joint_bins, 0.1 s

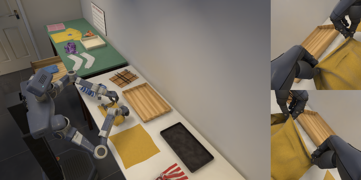R joints 44 63 -71 95 51 -61 14, 587 -121 888, 18 10 -98, 86 46 21, 0, tips 14 38 126, 21 49 125, 3 47 126, -12 47 122, -28 49 109. L joints 33 83 -90 95 45 -51 50, 588 34 903, 24 -11 -96, -88 41 -26, 0, tips 14 -40 125, 21 -51 126, 3 -50 125, -13 -47 122, -28 -49 109. Torso joints 486. Base. Camera 109 -1141 2159, 38 65 -66, 86 -50 0

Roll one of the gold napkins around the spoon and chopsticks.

127 128 128 126 128 129 127 0 128 128 128 128 128 128 128 128 128 128 128 128 128 128 128 127 127 127 126 127 130 127 0 128 128 128 128 128 128 128 128 128 128 128 128 128 128 128 128 128 128 128
